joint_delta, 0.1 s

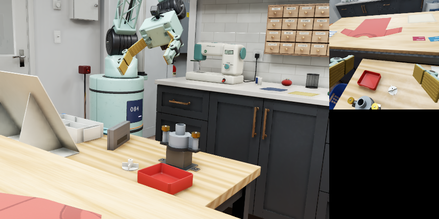R joints 28 29 128 -125 42 -4, 639 -544 1127, 29 -79 -54, -95 -17 -26, 152. Torso joints 153. Camera 1314 -1351 1196, -58 79 -19, 80 60 4

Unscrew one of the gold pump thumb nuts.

R474519460639504577460
